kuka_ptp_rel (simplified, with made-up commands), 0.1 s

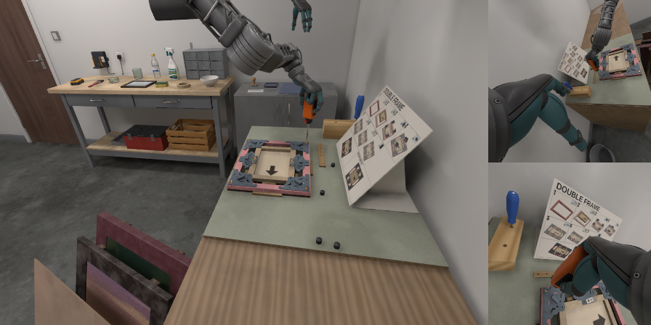R joints 45 17 -88 95 10 -95 112, 446 -14 1036, 2 2 -100, 86 -51 1, 36, tips 14 20 124, 23 71 125, 5 71 125, -10 43 56. L joints 61 105 -71 121 119 -51 -50, 381 401 1294, 0 0 -100, -57 82 0, 96, tips 15 13 123, 24 -104 125, 7 -107 125, -10 -40 66. Torso joints 649. Base. Camera 399 -1039 1392, -19 83 -52, 98 20 -5

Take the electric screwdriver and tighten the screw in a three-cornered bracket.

R: GRIP(21.1)
